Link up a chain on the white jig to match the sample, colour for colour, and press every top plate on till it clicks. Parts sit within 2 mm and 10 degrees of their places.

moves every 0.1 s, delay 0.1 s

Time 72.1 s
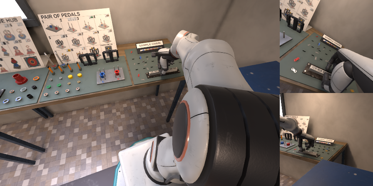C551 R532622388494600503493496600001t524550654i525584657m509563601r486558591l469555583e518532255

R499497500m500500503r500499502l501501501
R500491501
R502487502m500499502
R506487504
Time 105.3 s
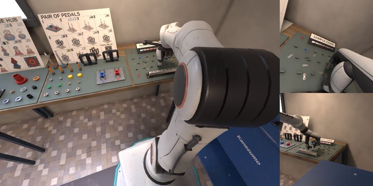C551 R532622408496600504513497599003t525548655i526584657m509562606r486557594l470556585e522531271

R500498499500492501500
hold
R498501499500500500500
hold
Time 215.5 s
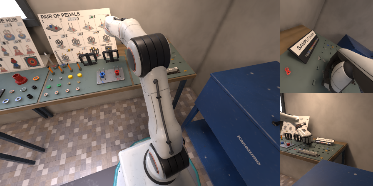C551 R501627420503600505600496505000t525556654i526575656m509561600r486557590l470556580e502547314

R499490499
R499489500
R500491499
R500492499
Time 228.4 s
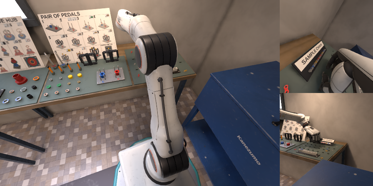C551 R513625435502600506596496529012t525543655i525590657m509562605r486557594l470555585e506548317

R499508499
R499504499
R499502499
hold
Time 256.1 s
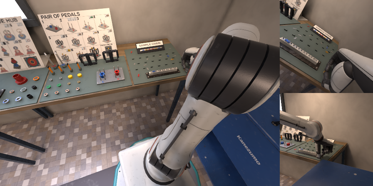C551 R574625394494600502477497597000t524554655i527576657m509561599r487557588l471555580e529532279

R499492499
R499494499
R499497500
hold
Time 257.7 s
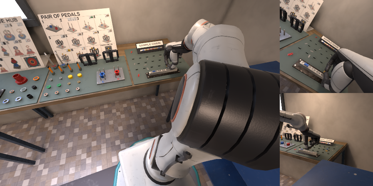C551 R539616391495600502479497598000t524554655i527577657m509561599r487557588l471555580e519531260

R471501496
R479501497
R488500499
hold
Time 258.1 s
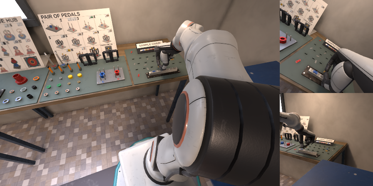C551 R529616390494600502480497598000t524554655i527577657m509561599r487557588l471555580e519532257

hold
R499501499
R498502498
R496504496
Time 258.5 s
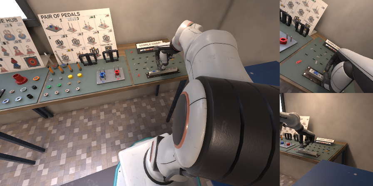C551 R529616390494600502479496598000t524554655i527577657m509561599r487557588l471555580e519532257

R494507493
R494509493
R496509495
R497507497
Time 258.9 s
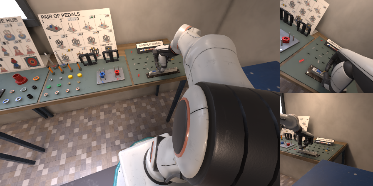C551 R528619388494600502479496598000t524554655i527577657m509561599r487557588l471555580e519532255

R498505499
hold
hold
hold
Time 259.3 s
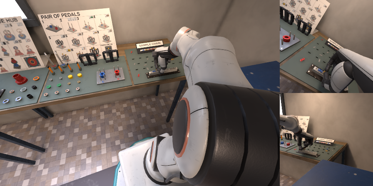C551 R528620388494600502479496598000t524554655i527576657m509561599r487557588l471555580e519532255

R498502499
R498503499
R498504500
R499505500
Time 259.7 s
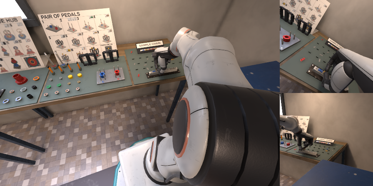C551 R528621388494600502479496598000t524554655i527576657m509561599r487557588l471555580e519532256

R499504499
R498504499
R498503500
hold
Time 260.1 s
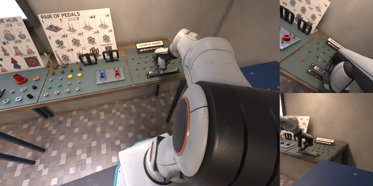C551 R528622388494600502479496598000t524554655i527576657m509561599r487557588l471555580e519532256

hold
Rl500499499
Rt500502499i500498499l500500499
Rt500499500i500501500l500501500
Rl500500501
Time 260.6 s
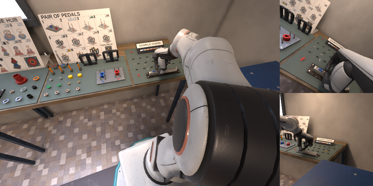C551 R528622388494600502479496598000t524553655i527576657m509561599r487557588l470555579e519532256

Rt500498500i500502500
Rt500497500i500503500l501500500
Rt500496500i499504500
Ri499506500m500500503r500500502l500500502
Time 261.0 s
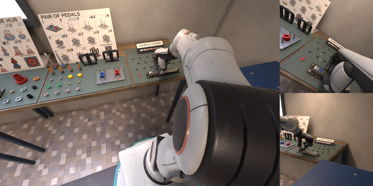C551 R528622388494600502479496598000t524550655i526580657m509561599r486557588l470555580e519532256

Rt500499500r500500503
Rt500501500m500500503l500501504
Rm499500503r499500503l501500502
Rm499500503l500500502
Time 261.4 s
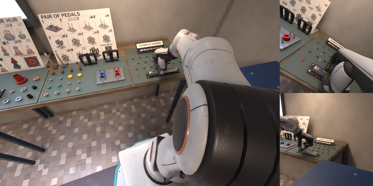C551 R528622388494600502479496598001t524550655i526584657m509561603r486557592l470555584e519532256

Rl500500501
R499496499m500501501r500500501
R500490500m500501501
R503486502
R507486505
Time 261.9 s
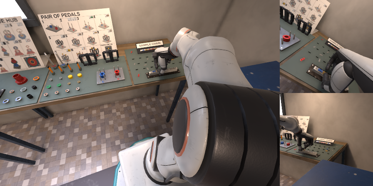C551 R528619388494600502479496598002t524550655i526585657m509562605r486557593l470555584e519532255

R506490504
hold
hold
hold
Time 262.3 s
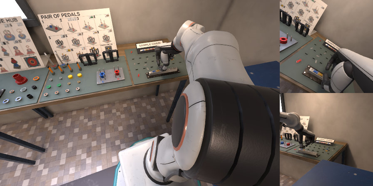C551 R530616389494600502479496598002t524550655i526585657m509562605r486557593l470555584e519532256

R499501500
R497501499500499499500t500497500i499502500
R488501498500494499500t500496500i499503500
R478500498500488500500
R474500498500484500500
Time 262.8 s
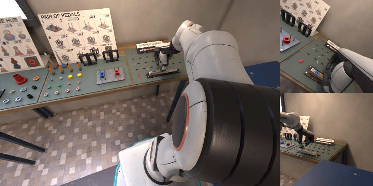C551 R526615389494600502470497595007t524546655i525587657m509562605r486557593l470555584e519532257

R473501497500483500500
R473501497500483501500
R473501497500483501500
R473501498500483501500
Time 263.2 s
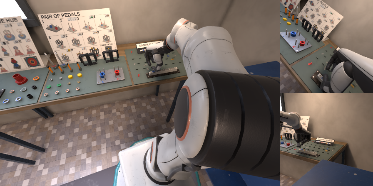C551 R515616388495600501447497585007t524546655i525587657m509562605r486557593l470555584e520531261

R474502498499483501500
R475506497499482501500
R476510497500483501500
R481513498500486501500
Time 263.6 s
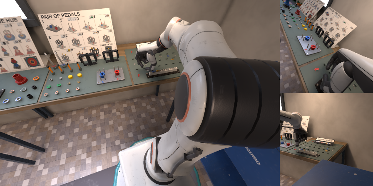C551 R504618387495600499427497568007t524546655i525587657m509562605r486557593l470555584e521531267

R486514499499489501500
R492509499499494501500
R497504499
hold
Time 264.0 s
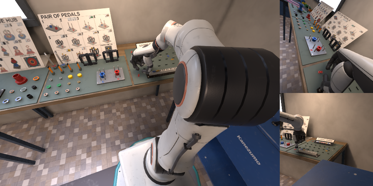C551 R501621387494600498420497560007t524546655i525587657m509562605r486557593l470555584e522531272

hold
R496504497
R492507495
R491511495
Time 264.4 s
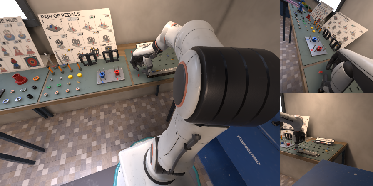C551 R500623386494600497420497560007t524546655i525587657m509562605r486557593l470555584e521531271

R492513496
R495514497i500500499
R497512498
R498509498
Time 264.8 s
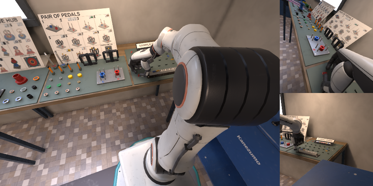C551 R498628385494600497420497560007t524546655i525587656m509562605r486557593l470555584e522531272

R499506499
hold
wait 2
R498501499t500504500i501496500
R498499499
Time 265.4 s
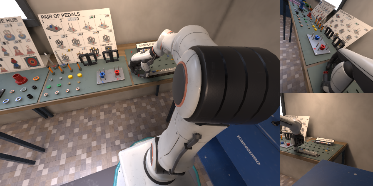C551 R498629385494600498420497560006t524547654i525586656m509562605r486557593l470555584e521531272

Rt500504500i501496500
R499499500t500503500i500495500
Rt500503500
Rt500503500i500495500
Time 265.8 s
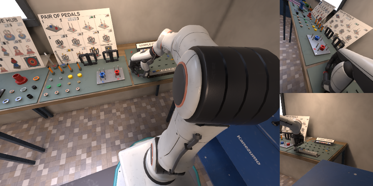C551 R497628385494600498420497560000t524552654i526581657m509562605r486557593l470555584e522531272

Rt500503500i500495500
Rt500504500i500495500
Rt500499500i500499500
Rt501501499i501498498m500500499r500500499l501501499
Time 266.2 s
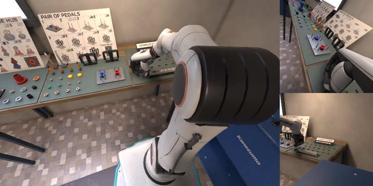C551 R497628385494600498420497560000t524553655i526578658m509562605r486557593l470555584e522531272

Rt501502498i501496497m500500497r500501497l501500498
hold
Rt500503498l500500498
hold
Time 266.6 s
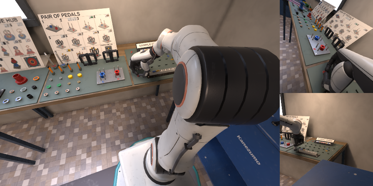C551 R497628385494600498420497560000t525553655i526577656m509562602r486557591l470555582e521531272

Rl500500498
Ri500498499
hold
hold
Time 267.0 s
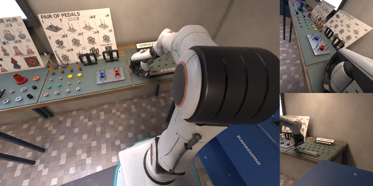C551 R497628385494600498420497560000t524553654i526578657m509562602r486558590l470555581e521531272

hold
hold
Rt500502499i500499499
R499501499t500500501i500499500
Rt500499500i500501500
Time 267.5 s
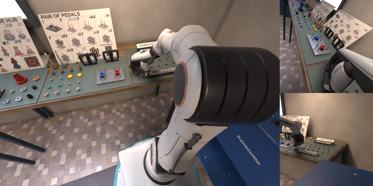C551 R497628385494600498420497560000t524553654i526578656m509562602r486558590l470555581e521531272

Rt500498500i500502500
Rt500497500i499503500
Ri499505500m500500502r500500502l500500502
Rt500499500
